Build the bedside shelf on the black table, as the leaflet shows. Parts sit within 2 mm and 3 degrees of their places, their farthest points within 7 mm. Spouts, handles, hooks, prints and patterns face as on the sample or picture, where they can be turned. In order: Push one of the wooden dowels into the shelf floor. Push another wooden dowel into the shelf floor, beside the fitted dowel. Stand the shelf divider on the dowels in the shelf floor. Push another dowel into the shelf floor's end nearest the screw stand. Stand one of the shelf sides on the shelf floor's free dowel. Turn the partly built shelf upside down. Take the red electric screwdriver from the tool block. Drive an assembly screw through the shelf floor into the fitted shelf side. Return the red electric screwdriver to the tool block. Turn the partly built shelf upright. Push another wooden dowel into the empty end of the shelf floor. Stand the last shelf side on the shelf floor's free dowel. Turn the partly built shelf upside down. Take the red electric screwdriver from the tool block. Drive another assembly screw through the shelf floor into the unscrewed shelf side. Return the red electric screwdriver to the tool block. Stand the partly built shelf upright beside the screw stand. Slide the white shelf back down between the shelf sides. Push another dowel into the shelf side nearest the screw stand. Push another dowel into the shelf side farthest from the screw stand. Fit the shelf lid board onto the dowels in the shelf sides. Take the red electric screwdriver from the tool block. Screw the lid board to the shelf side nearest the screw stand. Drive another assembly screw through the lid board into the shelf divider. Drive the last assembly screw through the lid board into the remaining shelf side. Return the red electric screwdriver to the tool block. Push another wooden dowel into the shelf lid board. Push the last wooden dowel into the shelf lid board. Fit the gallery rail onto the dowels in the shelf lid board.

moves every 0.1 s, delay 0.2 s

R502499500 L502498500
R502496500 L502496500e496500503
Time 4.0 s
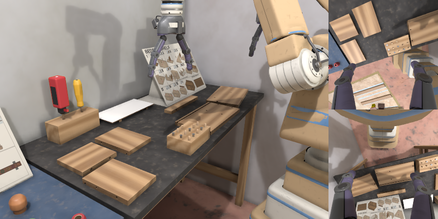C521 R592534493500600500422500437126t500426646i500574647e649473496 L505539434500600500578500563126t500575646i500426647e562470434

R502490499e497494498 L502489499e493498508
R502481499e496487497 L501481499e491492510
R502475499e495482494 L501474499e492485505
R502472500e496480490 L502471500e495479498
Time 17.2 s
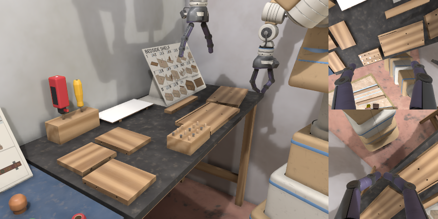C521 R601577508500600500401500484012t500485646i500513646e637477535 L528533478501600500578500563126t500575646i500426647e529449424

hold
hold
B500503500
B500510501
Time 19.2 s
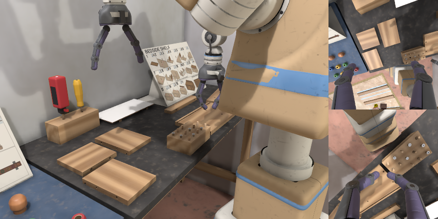C521 R537577458500600500402500481016t500483646i500516646e573476487 L465533426500600500576500565126t500575646i500426647e469449373

hold
hold
hold
hold
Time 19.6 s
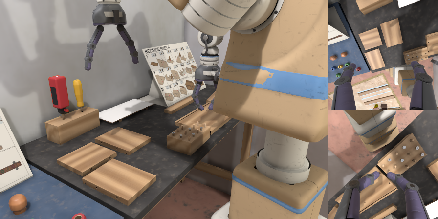C521 R536577458500600500402500480017t500483646i500516646e571476486 L465532426500600500576500565126t500575646i500426647e467449371

R500502499
R501505500
R502507500
R502507500
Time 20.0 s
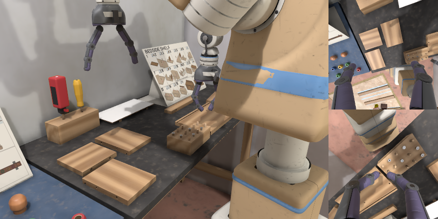C521 R536578457500600500402500480017t500483646i500516646e570477486 L464532425500600500576500565126t500575646i500426647e467449371

R501505500
R501502500
hold
hold
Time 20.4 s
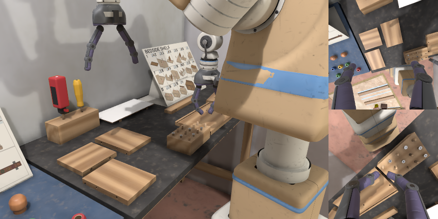C521 R536581457500600500402500481017t500483646i500516646e570479486 L464532425500600500576500565126t500575646i500426647e467449371

R502503500
R502508500
R502513500
R502516500
R502517500
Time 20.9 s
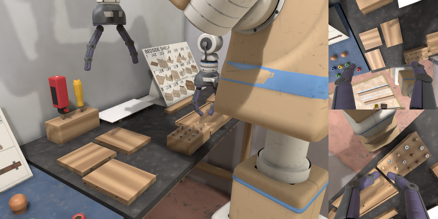C521 R536583457500600500402500480017t500483646i500516646e569482486 L464532425500600500576500565126t500575646i500426647e467449371

R502516500
R501511500
R501507500t500504500i500496500
hold
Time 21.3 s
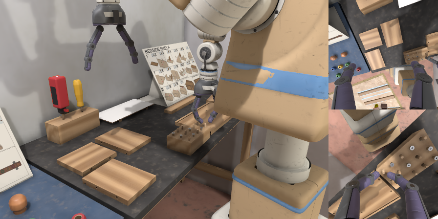C521 R536591457500600500402500480017t500483646i500516646e568487486 L464532425500600500576500565126t500575646i500426647e467449371

R502501500t500504500i500496500
Rt500504500i500495500
Rt500504500
Rt500504500i500495500
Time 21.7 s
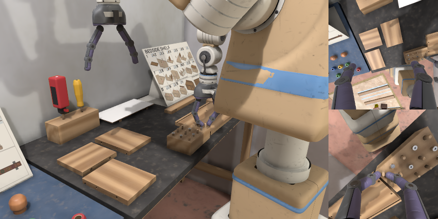C521 R536592457500600500402500480009t500487646i500512646e568488486 L464532425500600500576500565126t500575646i500426647e467449371

Rt500501500i500497499
Rt500504498i500492496
Rt500507496i500488494
Rt500508496i500488494
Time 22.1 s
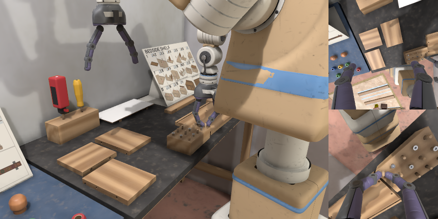C521 R536592457500600500402500480005t500489646i500511647e568488486 L464532425500600500576500565126t500575646i500426647e467449371

Rt500509496i500488495
hold
R501498499
R501496499
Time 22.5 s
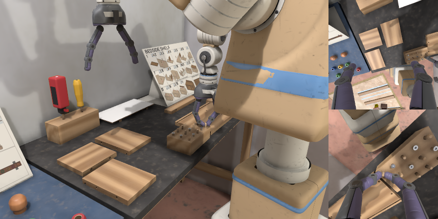C521 R536592457500600500402500480003t500490645i500509646e568488486 L464532425500600500576500565126t500575646i500426647e467449371

R501493500
R502488502
R502484504
R504483513e507485505
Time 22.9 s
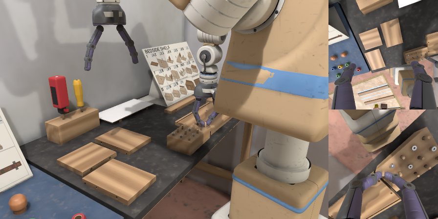C521 R536590458500600500402500480003t500490645i500509646e569486486 L464532425500600500576500565126t500575646i500426647e467449371

R505484524
R508488537
R510493548
R511498556
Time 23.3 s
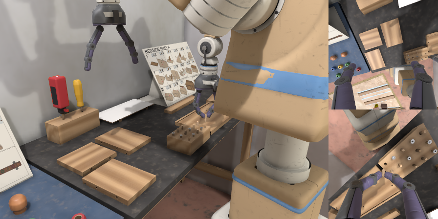C521 R537584465500600500402500480003t500490645i500509646e574481491 L464532425500600500576500565126t500575646i500426647e467449371

R512501558
R512502561e525506520
R512502561e524513519
R512504556e519517515
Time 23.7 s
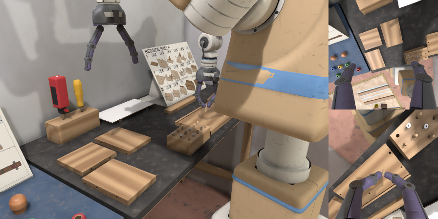C521 R542584492500600499402500480003t500490645i500509646e585481501 L464532425500600500576500565126t500575646i500426647e467449371

R511507553e513518511
R509510544e506519506
R507512531e501519502
R504512518e497516500
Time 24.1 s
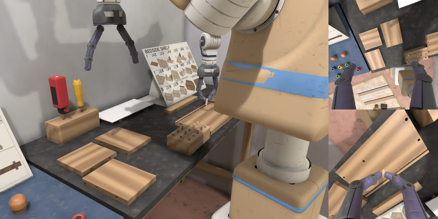C521 R546587512500600499402500481003t500490645i500509646e592488506 L464532425500600500576500565126t500575646i500426647e467449371

R502510507e497514499
R501506501e497508498
Re497505499
hold
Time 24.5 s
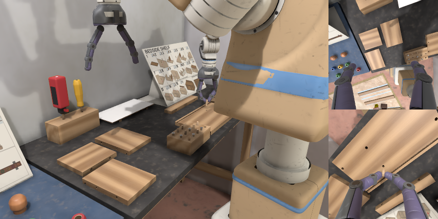C521 R547592519500600499402500481003t500490645i500509646e592493506 L464532425500600500576500565126t500575646i500426647e467449371

hold
hold
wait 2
R500498498
hold
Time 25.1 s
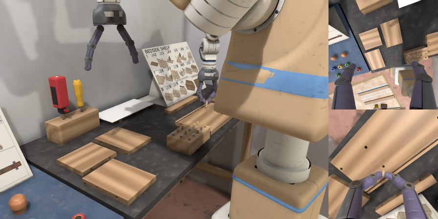C521 R547592519500600500402500480003t500490645i500509646e592493506 L464532425500600500576500565126t500575646i500426647e467449371

hold
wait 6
R502500498501500500500
R502501498
R502502497501500499500
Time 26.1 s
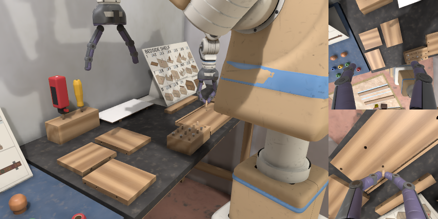C521 R547592519500600500402500480003t500490645i500509646e592493506 L464532425500600500576500565126t500575646i500426647e467449371

R502503496502500498500
R502504496502500498500
R502505496502500499500
R502504498
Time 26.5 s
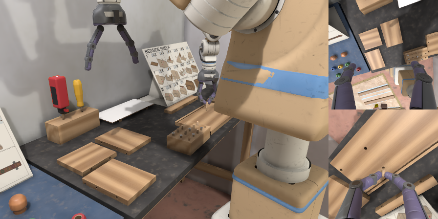C521 R547594518502600502402502480003t500490645i500509646e591494505 L464532425500600500576500565126t500575646i500426647e467449371

R501503498
R501503499
R501503499
hold
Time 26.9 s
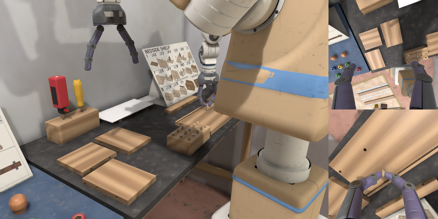C521 R547596518502600503402503480003t500490645i500509646e590496505 L464532425500600500576500565126t500575646i500426647e467449371

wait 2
Rt500504499i500494498
Rt500500499i500499500
R502498499t500498500i500502500
Rt500496500i500504500
R502497499t500493500i500507499
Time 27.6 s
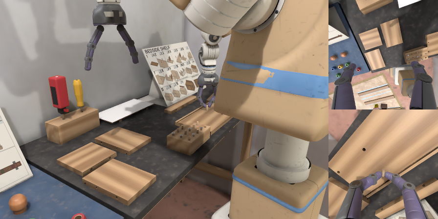C521 R547597518502600503402503480005t500489646i500510647e590496505 L464532425500600500576500565126t500575646i500426647e467449371

Ri500507500
R501495500t500496500i500505500
R501494500499500501500
R503491500498500502500
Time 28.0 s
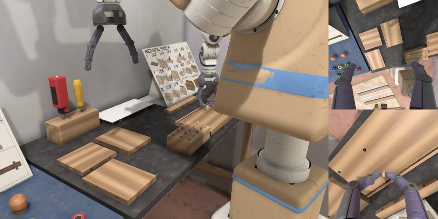C521 R548596518502600503402503480018t500482646i500517646e591496505 L464532425500600500576500565126t500575646i500426647e467449371

R506490500498500502500
R508492500498500501500
R509495500
R508497500
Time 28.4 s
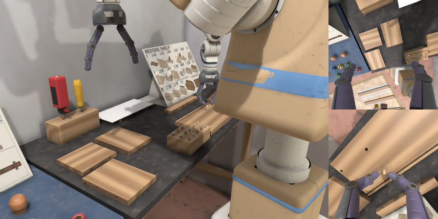C521 R549593518500600501402500480020t500482646i500518646e595493507 L464532425500600500576500565126t500575646i500426647e467449371

R506498500
hold
R502499499
hold
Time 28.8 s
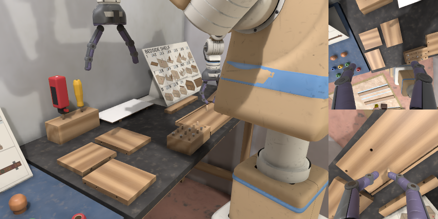C521 R551593518500600500402500480020t500482646i500518646e597493508 L464532425500600500576500565126t500575646i500426647e467449371

hold
R501499500
R501501500
R501503499
R501505499
R501507499
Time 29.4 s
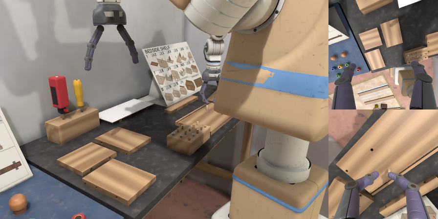C521 R552593519500600500402500480020t500482646i500518646e596494508 L464532425500600500576500565126t500575646i500426647e467449371

R501509499
R502511499i500501502
R503512500i500502503
R504512500i500503504
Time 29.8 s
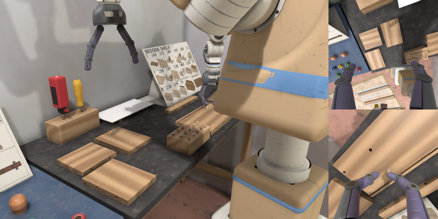C521 R551595518500600500402500480018t500482646i500516644e596495508 L464532425500600500576500565126t500575646i500426647e467449371

R505512500i500505504
R506512501i500507505
Ri500509506
Ri500510507
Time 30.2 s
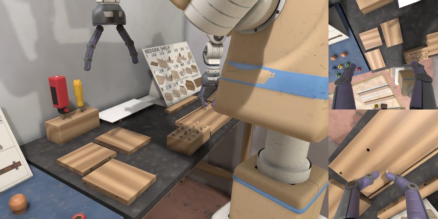C521 R550597518498600500402499480014t500482646i500513642e595496508 L464532425500600500576500565126t500575646i500426647e467449371

Ri500512508
Ri500513509
R507513501i500514509
R507514501i500516509
Ri500517509
Ri500519510
Ri500520510
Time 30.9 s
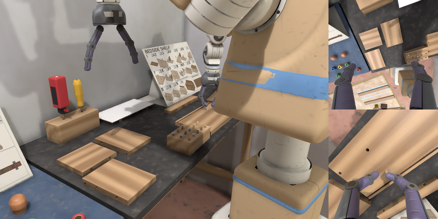C521 R550596518498600500402498480014t500482646i500512643e596496508 L464532425500600500576500565126t500575646i500426647e467449372

hold
Ri500521509
R507511501i500522509
R507506500
R506501500500500498500i500522508
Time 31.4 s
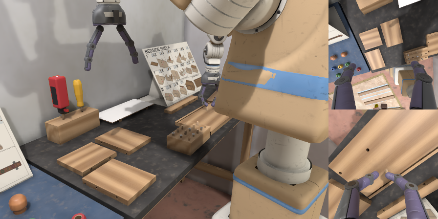C521 R550596518498600500402498480015t500482646i500513645e596496508 L464532425500600500576500565126t500575646i500426647e467449372

R504496498500499498500i500522507e496494498 L502498500
R499492491500494499500i500520505
R495489482501488499500t500501500i500511502
R491485472501480500500i500489496
